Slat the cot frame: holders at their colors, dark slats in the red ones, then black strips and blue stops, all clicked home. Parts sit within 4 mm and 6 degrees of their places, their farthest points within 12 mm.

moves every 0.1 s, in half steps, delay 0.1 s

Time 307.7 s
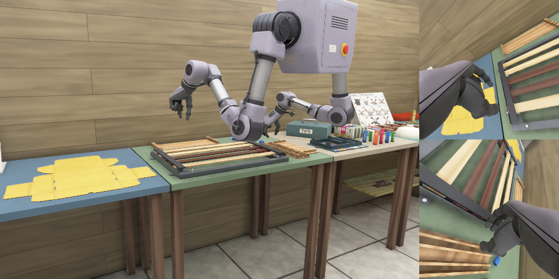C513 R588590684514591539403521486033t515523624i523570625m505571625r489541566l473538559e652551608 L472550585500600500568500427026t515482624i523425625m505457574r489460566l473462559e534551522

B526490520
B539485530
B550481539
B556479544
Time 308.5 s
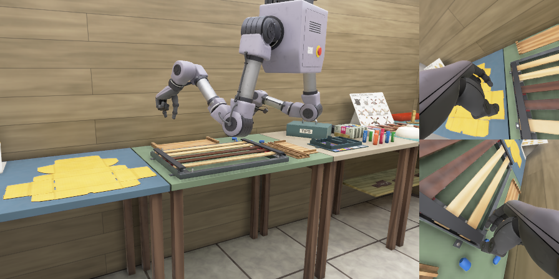C513 R550590711507591541408521468033t515523624i523570625m505571625r489541566l473538559e626551648 L454550593500600501580500441026t515482624i523425625m505457574r489460566l473462559e526551543

B530488524
B517494514
hold
hold
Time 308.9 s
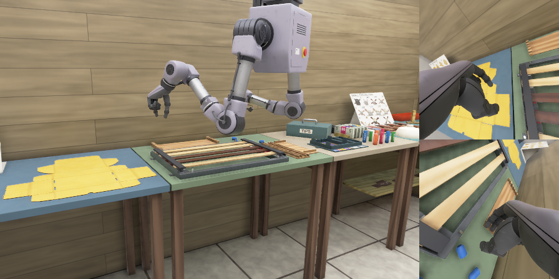C513 R533590721504591541410521462033t515523624i523570625m505571625r489541566l473538559e613551664 L446550596500600501585501447026t515482624i523425625m505457574r489460566l473462559e522551551

hold
hold
hold
hold
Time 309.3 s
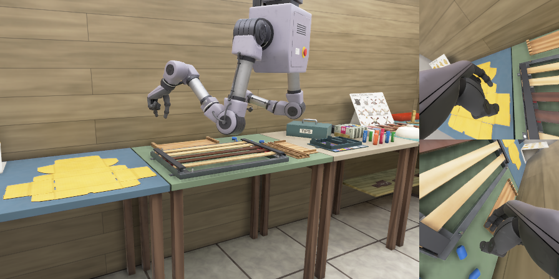C513 R533590721503591541410521461033t515523624i523570625m505571625r489541566l473538559e614551664 L446550596500600500585500447026t515482624i523425625m505457574r489460566l473462559e522551551

R504502502504504500500
R508506504510508503500
R516508505520512505500
R522508509526518505500
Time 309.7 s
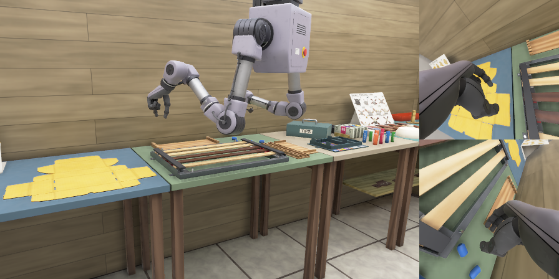C513 R534591722504589546408522466033t515523624i523570625m505571625r489541566l473538559e614551662 L446550596500600500585500447026t515482624i523425625m505457574r489460566l473462559e522551551

R523508511530520506500
R523510511530520506500
R523528511530520506500
R521546511528520505500
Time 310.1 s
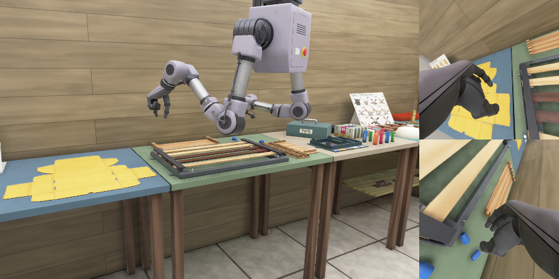C513 R539592725508578562404523484033t515523624i523570625m505571625r489541566l473538559e617551650 L446550596500600500585500447026t515482624i523425625m505457574r489460566l473462559e522551551

R514550507522514505500
R508544502514508503500
R504526500
R502510500502500500500
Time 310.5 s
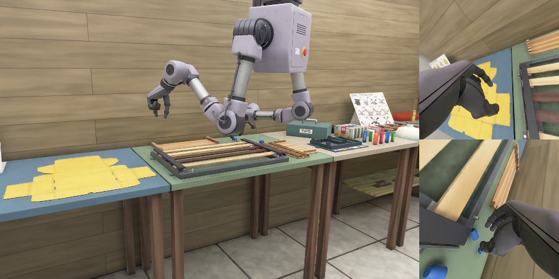C513 R542601726512570570402521495033t515523624i523570625m505571625r489541566l473538559e618550642 L446550596500600500585500447026t515482624i523425625m505457574r489460566l473462559e522551551

hold
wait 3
R502500502
hold
hold
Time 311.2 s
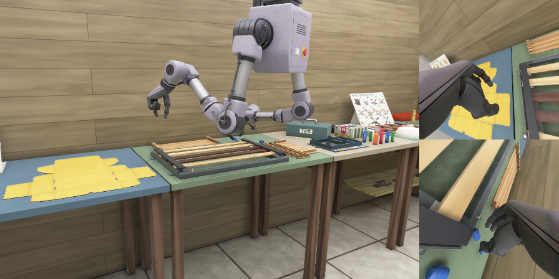C513 R542602726512569571402521496033t515523624i523570625m505571625r489541566l473538559e618550642 L446550596500600500585500447026t515482624i523425625m505457574r489460566l473462559e522551551

hold
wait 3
R500508504500502500500
R500518508
R499530512502504502500
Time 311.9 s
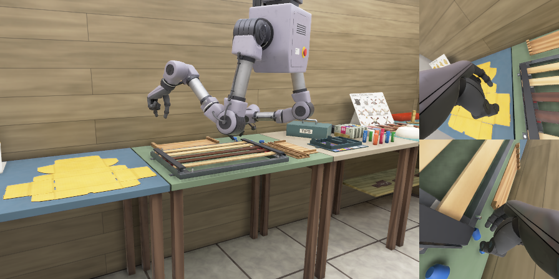C513 R542603727512569571402521496033t515523624i523570625m505571625r489541566l473538559e618550642 L446550596500600500585500447026t515482624i523425625m505457574r489460566l473462559e522551551

R501538514
R501532512500502500500
R501520510
R500510504
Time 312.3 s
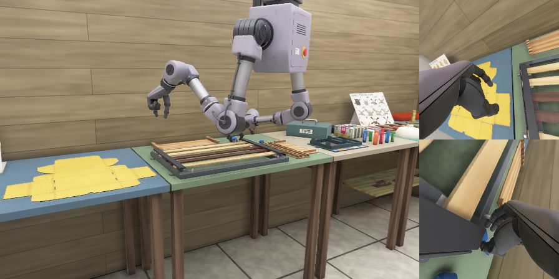C513 R543609729513569571402521498033t515523624i523570625m505571625r489541566l473538559e617551645 L446550596500600500585500447026t515482624i523425625m505457574r489460566l473462559e522551551

Ri500501501
Ri500502501
Ri500503501
Rt500501500i500501501m500498500
Rt500505500i500497501m500495500
hold
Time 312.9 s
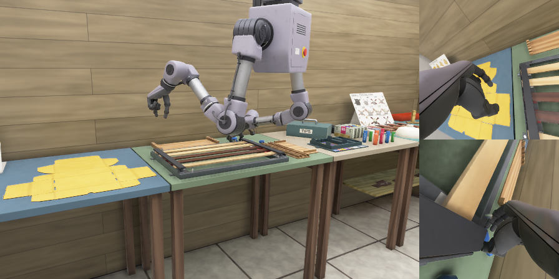C513 R542610730513569571402520498030t515523624i522568625m505570625r489541566l473538559e617551646 L446550596500600500585500447026t515482624i523425625m505457574r489460566l473462559e522551551

Rt500504500i500495500m500495500
Rt500504500i499494500m500495500
Ri499494500m500495500
Rt500501500i500499500m500495500
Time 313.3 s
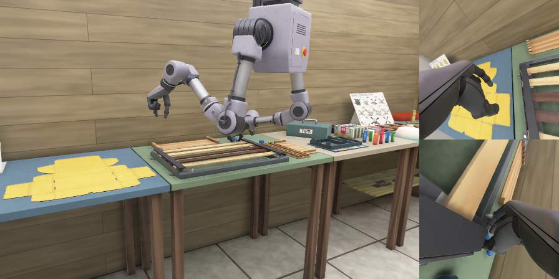C513 R542610730513569571402520498019t515528624i522562626m505563625r489541566l473538559e617551646 L446550596500600500585500447026t515482624i523425625m505457574r489460566l473462559e522551551

Rt500499500m500495500
Rm500495500
Rm500495500
Rm500495500
